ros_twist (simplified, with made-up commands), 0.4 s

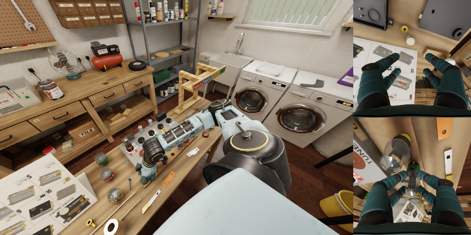R 367 -106 79, 18 27 -95, -94 32 -9, 17, tips 19 -16 131, 19 17 131, -19 17 131, -19 -17 131. L 418 477 131, 27 18 -95, -31 95 9, 50, tips 19 33 131, 19 -33 131, -19 -33 131, -19 33 131. Base. Camera 109 -58 679, 49 -52 -70, -73 -69 0

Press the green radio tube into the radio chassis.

right_twist: {linear: {x: 0.001, y: 0.000, z: 0.029}, angular: {x: 0.00, y: 0.00, z: 0.00}}
right_gripper: {position: 0.000}
right_thumb: {thumb_x: 0.000, thumb_y: 0.009, thumb_z: -0.004}
right_index: {index_x: 0.000, index_y: -0.017, index_z: -0.006}
right_middle: {middle_x: 0.000, middle_y: -0.017, middle_z: -0.006}
right_ring: {ring_x: 0.000, ring_y: 0.015, ring_z: -0.007}
left_twist: {linear: {x: 0.000, y: 0.000, z: 0.000}, angular: {x: 0.00, y: 0.00, z: 0.00}}
left_gripper: {position: 0.050}
left_thumb: {thumb_x: 0.000, thumb_y: 0.000, thumb_z: 0.000}
left_index: {index_x: 0.000, index_y: 0.000, index_z: 0.000}
left_middle: {middle_x: 0.000, middle_y: 0.000, middle_z: 0.000}
left_ring: {ring_x: 0.000, ring_y: 0.000, ring_z: 0.000}
cmd_vel: {linear: {x: 0.000, y: 0.000}, angular: {z: 0.000}}
